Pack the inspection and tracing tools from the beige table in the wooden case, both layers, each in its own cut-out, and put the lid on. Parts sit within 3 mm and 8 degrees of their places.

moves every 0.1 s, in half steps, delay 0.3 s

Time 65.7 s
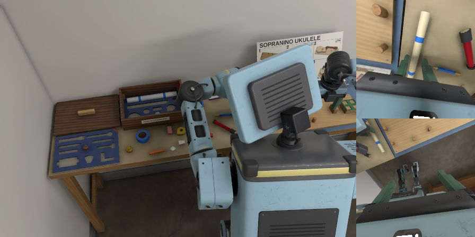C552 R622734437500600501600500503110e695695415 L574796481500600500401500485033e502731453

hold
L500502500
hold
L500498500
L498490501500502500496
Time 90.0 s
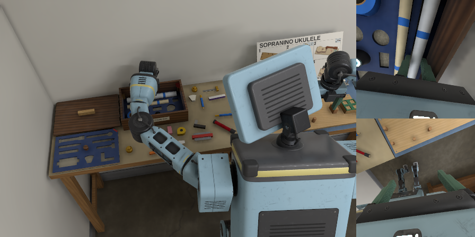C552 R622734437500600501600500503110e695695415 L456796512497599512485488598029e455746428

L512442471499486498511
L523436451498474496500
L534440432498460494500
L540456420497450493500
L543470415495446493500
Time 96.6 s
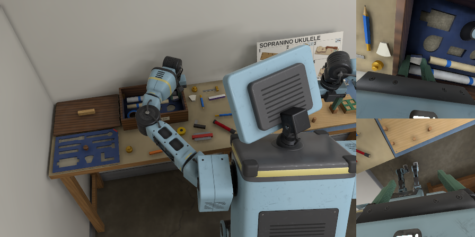C552 R622734437500600501600500503110e695695415 L486795508502600500401502485027e461743434

L500500500
hold
hold
hold
hold
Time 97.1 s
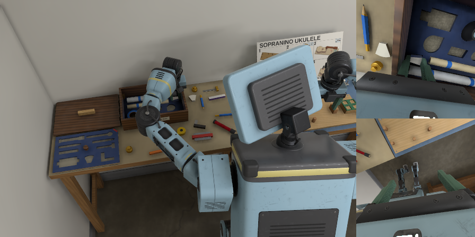C552 R622734437500600501600500503110e695695415 L486795508502600500401502485027e461744434

hold
L500496500502498499500
L500492500
L500492500
hold
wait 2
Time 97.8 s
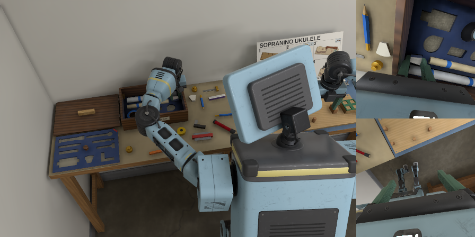C552 R622734437500600501600500503110e695695415 L486794508503600501401503484027e461743434

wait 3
L499504498
L499508498
L500510500
L501508502
L500506500
L500504500
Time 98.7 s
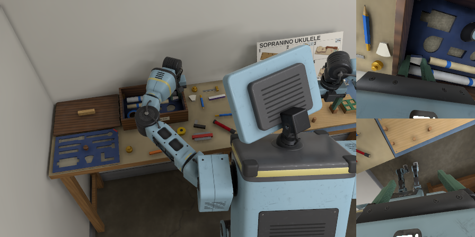C552 R622734437500600501600500503110e695695415 L486795508503600501401503484027e461744434

L500504500
hold
L500500500500500500510
hold
hold
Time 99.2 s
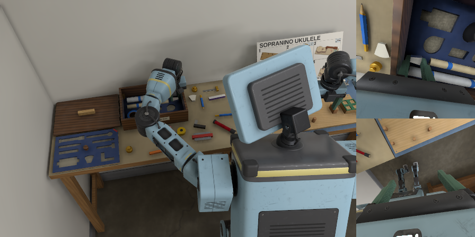C552 R622734437500600501600500503110e695695415 L486797508503600501401503484027e461744434

L502500499
hold
L502500499500500500493
hold
hold
hold
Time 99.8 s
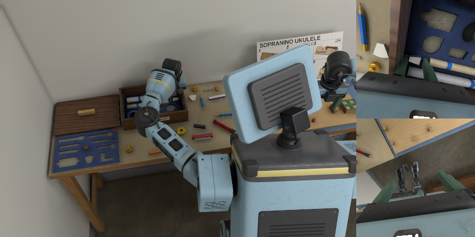C552 R622734437500600501600500503110e695695415 L485797508503600501401503484037e461744434

hold
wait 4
L500490500
L499476498
L500454494
L500438480500502500500
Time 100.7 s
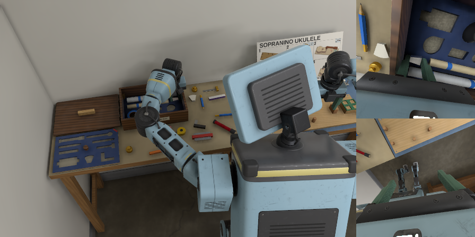C552 R622734437500600501600500503110e695695415 L485797508503600500401503484030e461744434

L505428455
L509430427499504503522
L511452402499506503500
L516476387498508501500
L517498380498508501500e448504427
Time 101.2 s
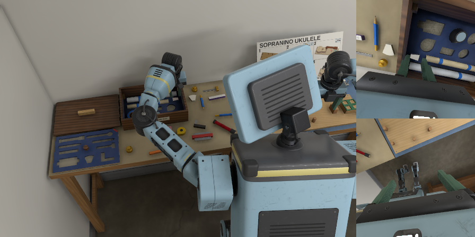C552 R622734437500600501600500503110e695695415 L486781501502600501401502485031e456738428

L517514380499508503500e455508428
L515536392498506501500e465514437
L515554411496506502500
L509554444
L504550472497502499500
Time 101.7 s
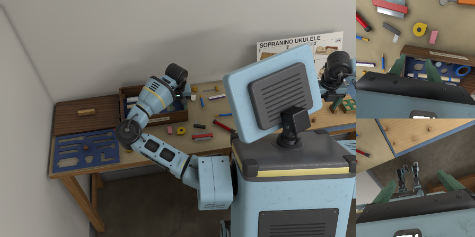C552 R622734437500600500600500503110e695696415 L491779470500600501400500493052e443740409

L502538488
L500524496
L500512500
hold
hold
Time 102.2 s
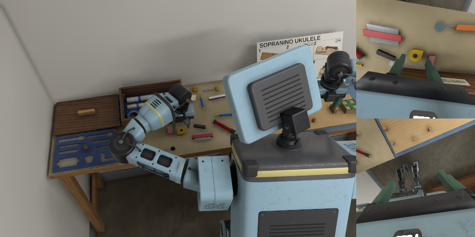C552 R622734437500600501600500503110e695695415 L493791459500600500400500495052e440744403

hold
hold
L500512500500502500500
L502524499500504500500
L499526498500504500500
L500522500
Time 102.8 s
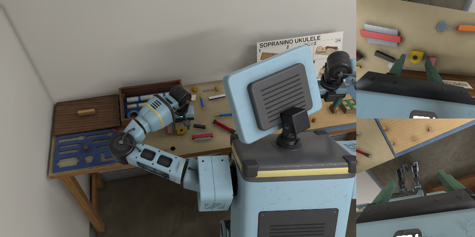C552 R622734437500600501600500503110e695695415 L493793459500600500400500496052e440744403

L500514500
L500508500500500500483
L500504500
hold
hold
